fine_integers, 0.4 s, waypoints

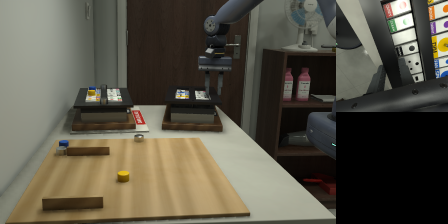R 378 -345 101, 0 1 -100, 99 -15 0, 30. Base. Camera 664 823 308, -11 -97 -23, -99 10 2
37807,-34522,10105,-23772,-20449,-67,2970,0,0,0

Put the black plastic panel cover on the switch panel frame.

37844,-34547,9601,-23829,-20509,-137,1867,20,30,-1
